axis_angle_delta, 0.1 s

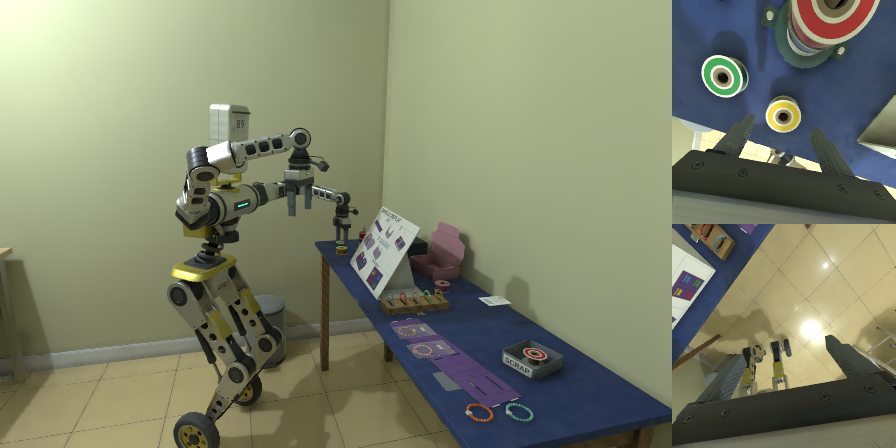R 475 -259 363, 0 0 -100, 0 -100 0, 110. L 386 453 69, 0 0 -100, 67 -75 -1, 78. Base. Camera 943 -1330 589, -31 92 -23, 95 32 1

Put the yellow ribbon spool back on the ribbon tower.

right position: 0.0 0.0 0.0
left position: 0.0 0.0 -0.3
